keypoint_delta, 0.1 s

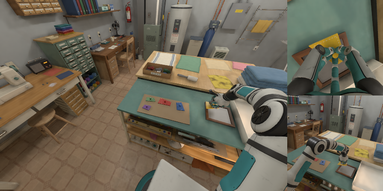R 584 621 513, 4 93 36, 100 0 -10, 12, tips 0 -13 146, 12 -4 147, 8 12 146, -8 12 146, -13 -4 146. Base. Camera 702, 0 71 70, 100 0 0

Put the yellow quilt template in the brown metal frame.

R537510506513501500489501501t500511493i481506488m489485489r510486490l517507489 B500500500
